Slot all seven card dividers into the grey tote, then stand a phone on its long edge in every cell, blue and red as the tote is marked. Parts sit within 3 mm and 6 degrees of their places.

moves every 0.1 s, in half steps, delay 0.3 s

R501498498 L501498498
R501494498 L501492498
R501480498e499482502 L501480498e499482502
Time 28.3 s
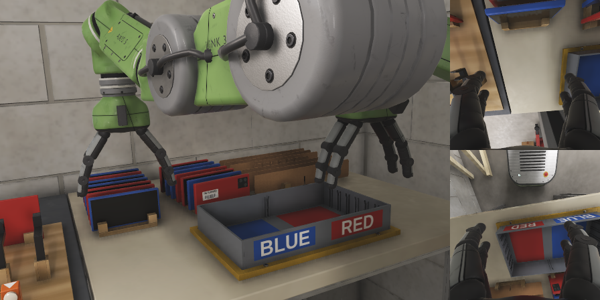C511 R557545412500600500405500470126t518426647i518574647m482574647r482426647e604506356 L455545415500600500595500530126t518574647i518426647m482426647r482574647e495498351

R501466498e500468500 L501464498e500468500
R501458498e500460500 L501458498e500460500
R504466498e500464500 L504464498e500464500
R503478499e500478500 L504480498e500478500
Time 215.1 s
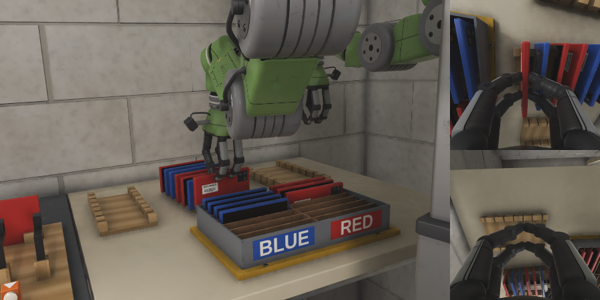C511 R559537526500600500543500410000t518492644i518504644m482506644r482494643e584492455 L495552465494599510448489585004t518510646i518490646m482490646r482511645e512510386

Rt500509496i500488494m500487493r500512494 L585470452498506499500
Rt500518492i500476486m500476486r500524486 L596490448497506498500
Rt500519490i500474483m500474483r500526483 L602498447496506499500
Rt500511495i500484491m500484491r500516491 L602500447497506498500
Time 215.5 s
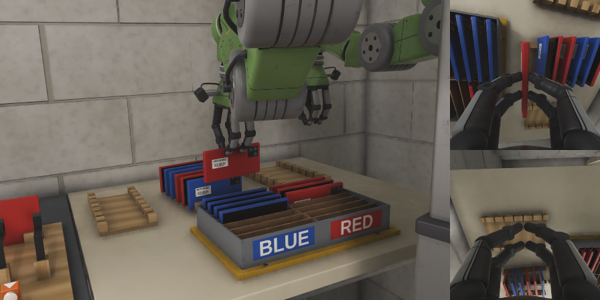C511 R559537526500600500543500410000t518490644i518506645m482507645r482492644e584492455 L504541461494599511450488585004t519510646i518490646m482490646r482511645e513505383

Rt500503498i500494497m500494497r500506497 L602504447497506498500
Rt500497501i500502501m500502501r500498501 L599506447497506498500
Rt500497501i500503501m500502501r500498501 L591508451497506498500e499498482
Ri500502501 L579508457497506498500e499502489
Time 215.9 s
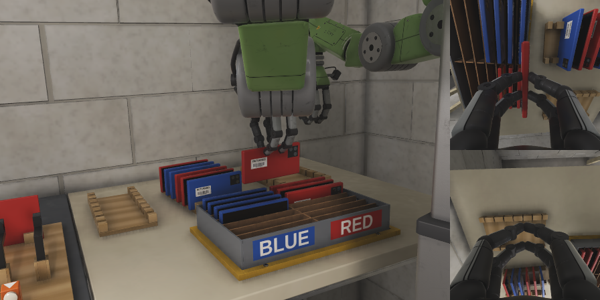C511 R559537526500600500543500410000t518493644i518504644m482505643r482494643e584492456 L527540449495599509453489588004t519510646i518490646m482490646r482511645e516502372

Rt500505498i500494497m500494497r500506497 L559508467
Rt500514494i500481490m500482490r500518490 L540506478
Rt500519490i500473483m500474484r500526484 L520504488
Rt500514492i500479487m500480488r500520488
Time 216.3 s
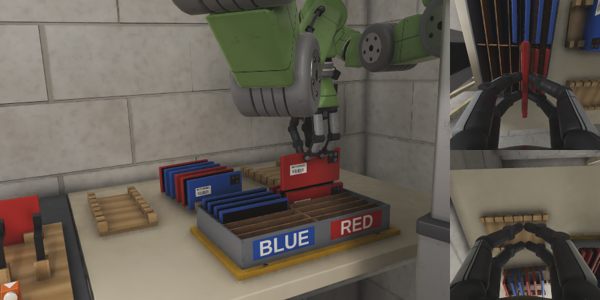C511 R559537526500600500543500410000t518490644i518506645m482507644r482492644e583492456 L542542442495600508457491590004t519510646i518490646m482490646r482510645e516502369

Rt500507497i500489494m500489495r500511495 L501498496
R500498497t500499500i500499500m500499500r500501500
Rt500497501i500503502m500503502r500497502
Ri500502501
hold
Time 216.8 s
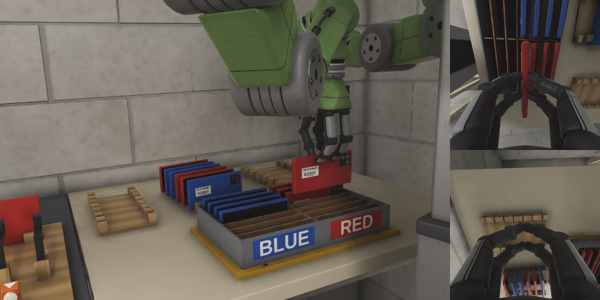C511 R559537526500600500543500410000t518493644i518504644m482505643r482494643e583492456 L546542440496600508457491590004t519510646i518490646m482490646r482510645e516502369

Rt500509496i500488493m500487493r500512494
Rt500518491i500476485m500476485r500524486
Rt500519489i500474483m500474483r500526483
Rt500511494i500484491m500484491r500516491
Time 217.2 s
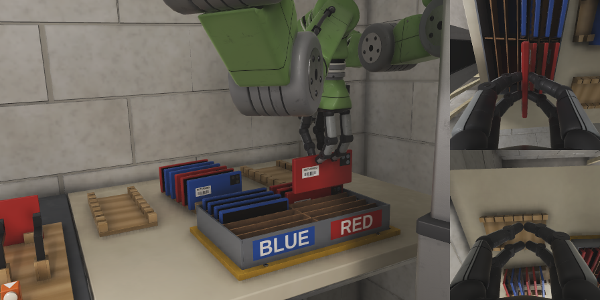C511 R559537526500600500543500410000t518492644i518505644m482506644r482493644e583492456 L546543440496600508457492590004t519510646i518490646m482490646r482510645e516502369

Rt500503499i500494498m500494498r500506498
Rt500497502i500502502m500502502r500498502
Rt500497501i500502501m500502501r500498501
hold
Rt500505497i500493496m500493496r500507496
Rt500514493i500481489m500481489r500519489
Rt500519489i500474483m500474483r500526483
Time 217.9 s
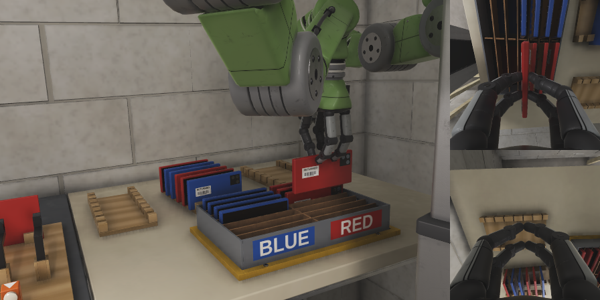C511 R559537526500600500543500410000t518491645i518505645m482507645r482492645e583492456 L546543440496600508457492590004t519510646i518490646m482490646r482510645e516502369

Rt500514493i500481489m500481489r500519489
Rt500506497i500491495m500490495r500510495
Rt500499501i500501501m500501501r500500501
Rt500497501i500503502m500503502r500497502
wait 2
Rt500509496i500488494m500487494r500512494
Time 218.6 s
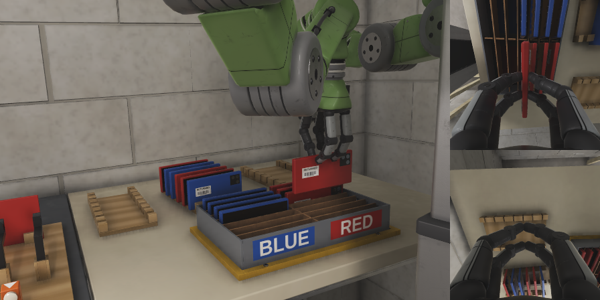C511 R559537526500600500543500410000t518491644i518505644m482506644r482493644e583492456 L546543440496600508457492590004t519510646i518490646m482490646r482510645e516502369

Rt500518491i500476485m500476486r500524486
Rt500519490i500475483m500474483r500526483
Rt500511495i500484491m500484491r500516491
Rt500503498i500494497m500494497r500506497
Rt500497501i500503502m500503502r500498502
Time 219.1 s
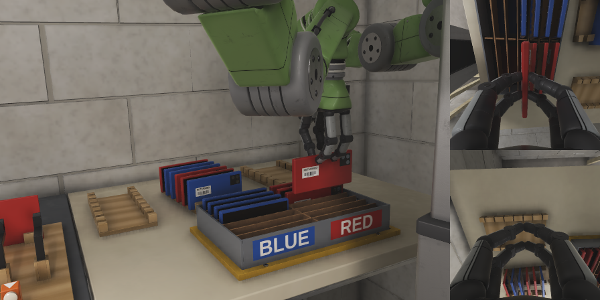C511 R559537526500600500543500410000t518493644i518504644m482505644r482494643e583492456 L546543440496600508457492590004t519510646i518490646m482490646r482510645e516502369

Ri500503501m500503501r500498501
hold
Rt500506498i500491496m500492496r500508496
Rt500515493i500479488m500479488r500520489
Rt500519490i500473483m500474484r500526484
Rt500511494i500484491m500484491r500516491
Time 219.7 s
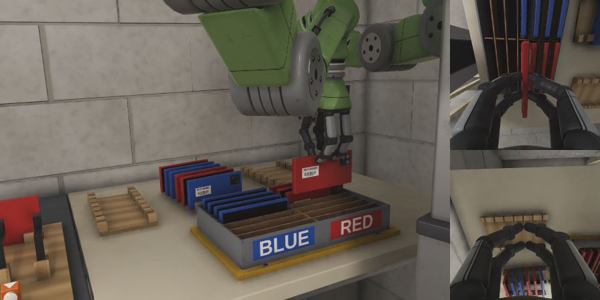C511 R559537526500600500543500410000t518491645i518506645m482508644r482492644e583492456 L546543440496600508457492590004t519510646i518490646m482490646r482510645e516502369

Rt500504498i500494497m500494497r500506497
Rt500497500i500502501m500503501r500497501
Ri500502501r500497501
Rt500498500i500502501m500502501r500498501 L500500497
Rt500503499i500496498m500494498r500505498 L500510497500502500500
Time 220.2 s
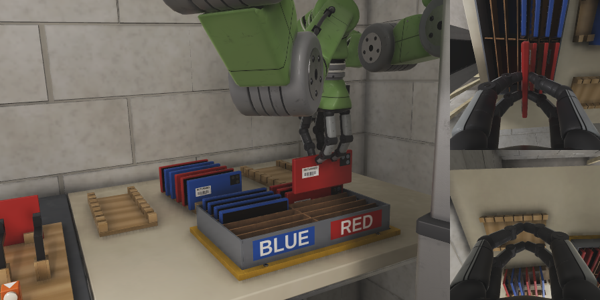C511 R559537526500600500543500410000t518492644i518504644m482506643r482494643e583492456 L546543440496600508457492590004t519510646i518490646m482490646r482510645e516502369

Rt500513494i500483490m500482491r500518491 L500520497501504498500
Rt500519490i500474483m500473484r500527484 L500534497
Rt500515492i500479487m500478487r500522487 L500544497
Rt500507497i500489494m500488494r500512494 L501550496503500502500
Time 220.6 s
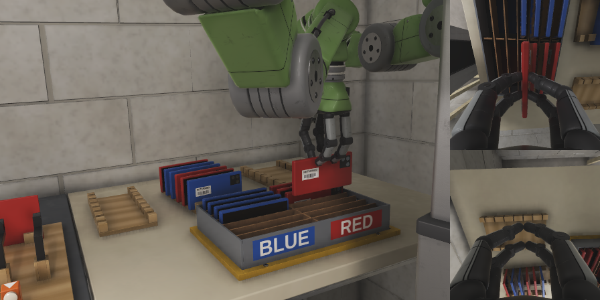C511 R559537526500600500543500410000t518491644i518504644m482506644r482493644e583492456 L546544440496600507458492590004t519510646i518490646m482490646r482510645e516503369

Rt500499500i500498500m500498499r500502499 L502550494508500503500
Rt500497501i500503502m500502501r500498501 L503544492508500503500
Rt500497501m500502501r500498501 L502534491508500503500
L502522494
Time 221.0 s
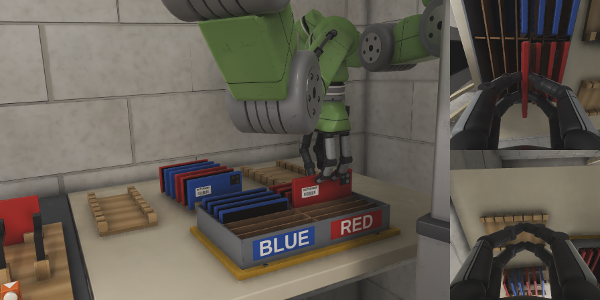C511 R559537526500600500543500410000t518492644i518504644m482505644r482494643e583492456 L546555440496599510458489590004t519510646i518490646m482490646r482510645e514509366

Rt500508497i500489495m500490495r500510495 L501514496
Rt500517492i500477486m500478487r500522487 L500506497
Rt500519490i500474483m500474484r500526484
Rt500512494i500483490m500483491r500517491
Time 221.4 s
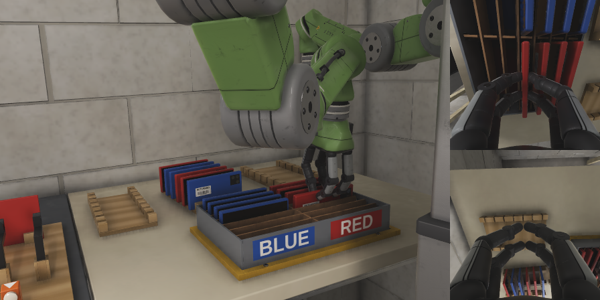C511 R559537526500600500543500410000t518490645i518506645m482507644r482492644e583492456 L546561439494599513459486590004t519510646i518490646m482490646r482510645e513511364

Rt500504498i500493497m500493497r500507497
Rt500497501i500503502m500503502r500497502
Ri500503501m500503501
hold
Rt500505498i500494497m500493497r500506497
Rt500514494i500481490m500481490r500519490 L501500498t500482490i500526485m500526486r500475486
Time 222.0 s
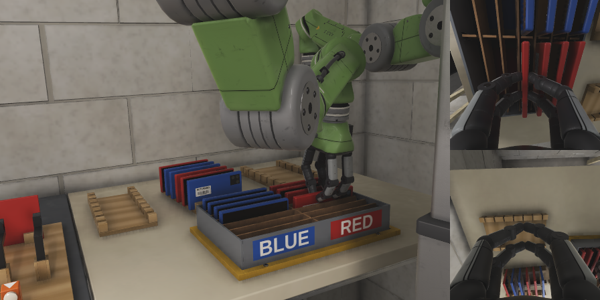C511 R559537526500600500543500410000t518492644i518504645m482506644r482493644e583492456 L546561439494599513459486590004t519510646i518490646m482490646r482510645e513511364

Rt500520489i500473482m500473483r500527483 Lt500492496i500512495m500511495r500489495
Rt500513493i500481488m500481489r500520489 Lt500501500i500500501m500500501r500500501
Rt500506497i500490495m500491495r500509495 Lt500501500i500499500m500499500r500501500
Rt500498501i500501501m500501501r500499501 Lt500501500i500498500m500499500r500501500
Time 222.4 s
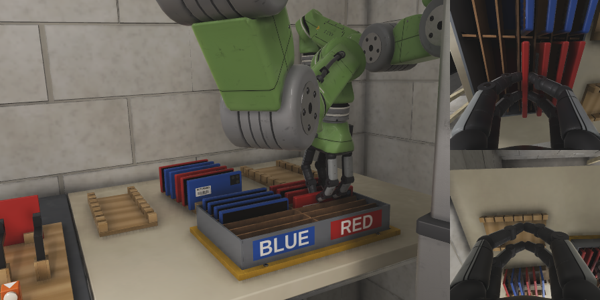C511 R559537526500600500543500410000t518493644i518504644m482505643r482495643e583492456 L546561439494599513459486590005t519510646i518490646m482490646r482511646e513511364

Rt500497501i500502501m500502501r500498501 Lt500501499i500498499m500498499r500501499
Ri500502501m500502501r500498501 Lt500502500i500498500m500498500r500502500
Rt500501499i500498499m500498499r500502499 Lt500502500i500498500m500498500r500502500
Rt500511495i500485492m500485492r500515492 Li500499500r500502500
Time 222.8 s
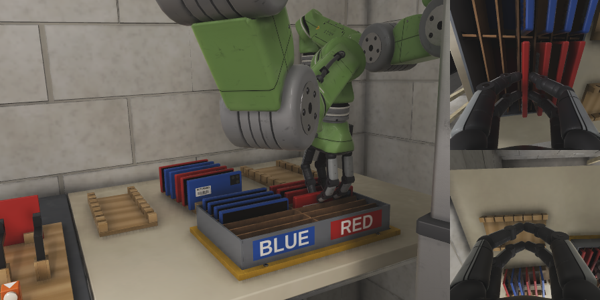C511 R559537526500600500543500410000t518491645i518505645m482507644r482493644e583492456 L546561439494599513458486590010t519513646i518487646m482488646r482513646e513511364

Rt500519490i500475484m500474484r500526484 L500496497r500501500
Rm500476485r500524485 L498494499
Rt500509495i500486492m500486492r500515492 L499490502
Rt500502499i500496498m500496498r500505498 L498484503
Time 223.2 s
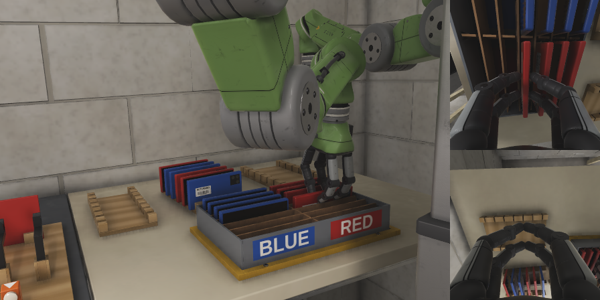C511 R559537526500600500543500410000t518492644i518504644m482505643r482494643e583492456 L546561439494599513459486590013t519515646i518486646m482486646r482515646e513511364

Rt500497501i500502502m500502502r500498502 L499474502
Ri500502501m500502501r500498501 L499462502
L496446502i500499500m500499500
Rt500506497i500491495m500492495r500508495 L490430503t500501500
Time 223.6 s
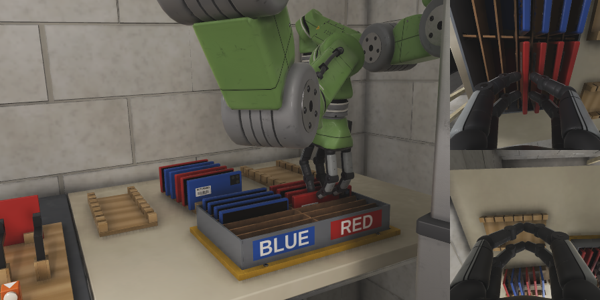C511 R559537526500600500543500410000t518492644i518505644m482506644r482493644e583492456 L546558440494599513458486590013t519515646i518486646m482486647r482515646e514510365

Rt500515492i500479488m500479488r500520488 L465434519500498500500m500499500
Rt500519489i500474483m500474483r500526483 L432452539500492500500i500499500m500499500
Rt500514493i500482489m500482490r500519490 L412474551500488500500r500501501
Rt500506497i500491495m500491496r500509496 L406488553499488502500
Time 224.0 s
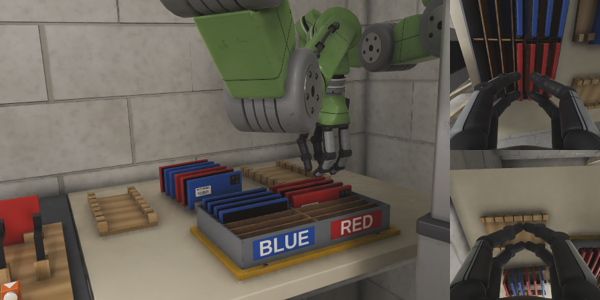C511 R559537526500600500543500410000t518492644i518503644m482505643r482494643e583492456 L543545442494599513458486590014t519515646i518485646m482485647r482515646e515505367

Rt500499501i500501501m500502501r500499501 L404496555499486502500
Rt500498501i500503502m500503502r500497502 L403498557500486500500
Rr500498501 L403500557500486500500
Rt500501499i500498499m500498499r500502499 L404500555499486502500
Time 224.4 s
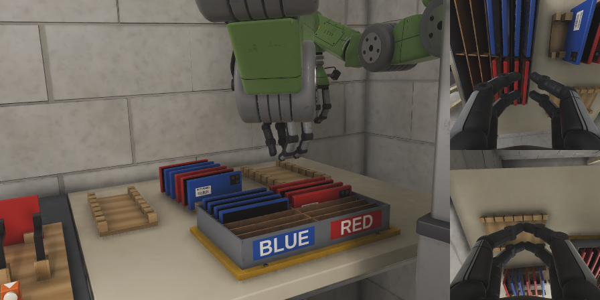C511 R559537526500600500543500410000t518492644i518504644m482506643r482494643e583492456 L524542453494599511450487586015t519516646i518484646m482484647r482516647e516504374

Rt500510495i500485492m500485492r500515492 L404500555500486503500
Rt500519490i500474483m500474484r500526484 L403498557502486501500
Rt500517491i500476485r500524486 L403500557502484501500
Rt500509495i500486492m500486493r500514493 L404500555502484501500
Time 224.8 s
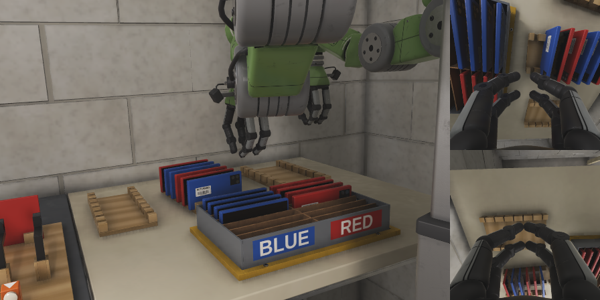C511 R559537526500600500543500410000t518492644i518504644m482506643r482494643e584492456 L503542465493599509442489581015t519516646i518484646m482484647r482516647e514503386

Rt500502499i500496498m500496499r500504499 L410500551502488501500
Rt500497501i500503501m500502501r500498501 L415498548502490501500
Rm500502501r500498501 L429498539502492501500
L450498529
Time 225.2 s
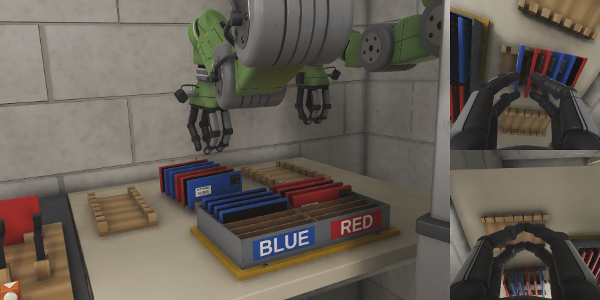C511 R559537527500600500543500410000t518492644i518504644m482505643r482494643e584492455 L483542476493599508434489574015t519516646i518484646m482484647r482516647e507501399

Rt500506497i500491496m500492496r500508496 L472498516
Rt500515493i500479489m500480489r500520489
Rt500519489i500474483m500474483r500526483 L500500497
Rt500513493i500481489m500482489r500518489
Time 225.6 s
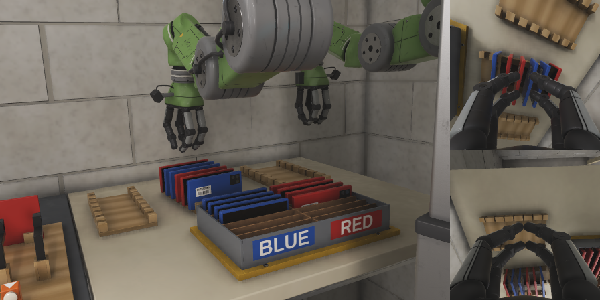C511 R559537527500600500543500410000t518491644i518505644m482507644r482493644e584492455 L472542483493599508431490572015t519516646i518484646m482484647r482516647e501498407

Rt500506498i500491496m500491496r500509496
Rt500498501i500501501m500502501r500498501
Rt500497501i500503502m500503502r500497502
Ri500502501
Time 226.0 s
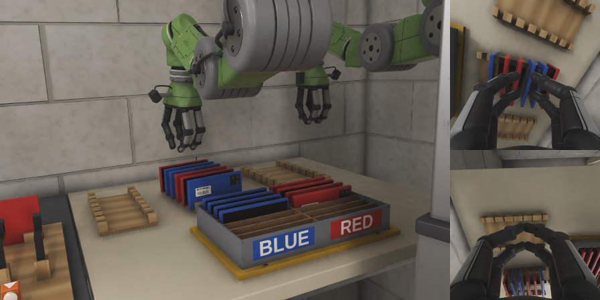C511 R559537526500600500543500410000t518493643i518503644m482505643r482495643e584492455 L472542483492599508431489572015t519516646i518484646m482484647r482516647e501499407

Rm500501500 B497503495
Rt500509496i500487493m500487493r500513493 B487512481
Rt500518491i500476485m500476486r500524486 B476524464
Rt500519490i500474483m500474484r500526484 Le498508509 B467533451
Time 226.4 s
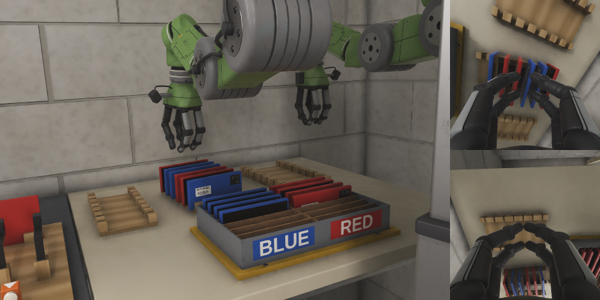C511 R560537526500600500543500410000t518490645i518506645m482508645r482492645e584492455 L472542484492599508432489572015t519516646i518484646m482484647r482516647e501499407

Rt500511495i500484491m500484492r500516492 B463537445
Rt500504498i500494497m500494497r500506497 B464536447
Rt500497501i500502502m500503502r500498502 B471530456
Ri500502501r500498501 B481519470
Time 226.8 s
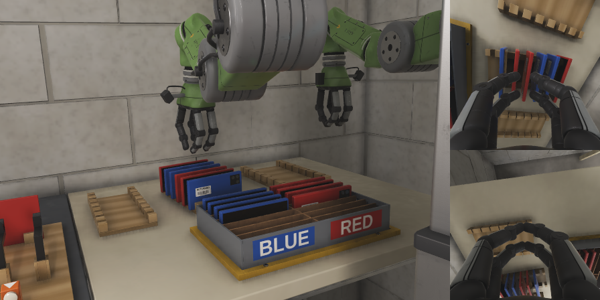C511 R576537508500600500531500405000t518493644i518503644m482504643r482494643e591492434 L484542477494599509441489580015t519516646i518484646m482484647r482516647e503500397

Rm500502501
Rt500505497i500493496m500493496r500507496
Rt500514493i500481489m500481489r500519489
Rt500518490i500475484m500475484r500525484
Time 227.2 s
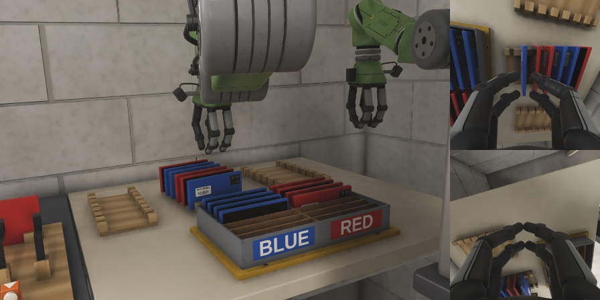C511 R585536493500600500522500402000t518490645i518506645m482507645r482492645e594492420 L490541470495599511449488585015t519516646i518484646m482484647r482516647e503499392

Rt500510495i500485492m500485492r500515492
Rt500503499i500495498m500495498r500505498
Rt500497501i500503502m500503502r500497502
Ri500503501
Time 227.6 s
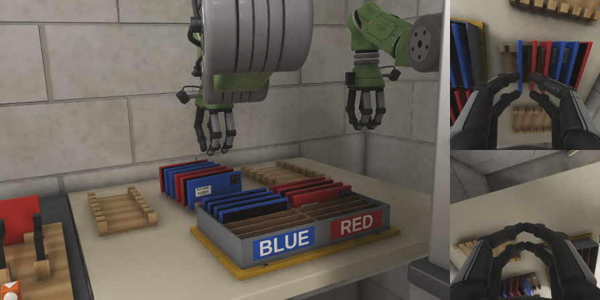C511 R586537497500600499522499402000t518493643i518503644m482505643r482495643e594492421 L491542474494599509449489585015t519516646i518484646m482484647r482516647e503499392

hold
Rt500506498i500493496m500492496r500508496
Rt500514493i500480489m500480489r500520489
Rt500519490i500474483m500473483r500527483
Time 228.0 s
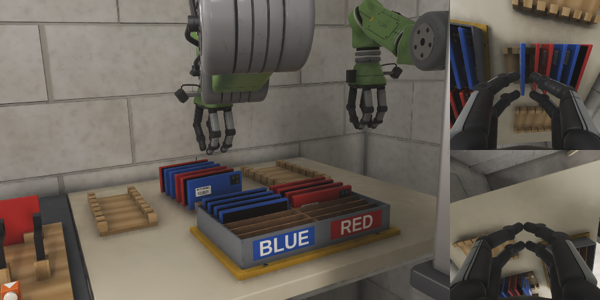C511 R585537495500600500522500402000t518490644i518506645m482508645r482492645e594492421 L491542472495599510449489585015t519516646i518484646m482484647r482516647e503499392

Rt500513493i500481489m500481489r500519489
Rt500506498i500491496m500491496r500509496
Rt500498501i500501501m500501501r500499501
Rt500497501i500503501m500502501r500498501 L500502500
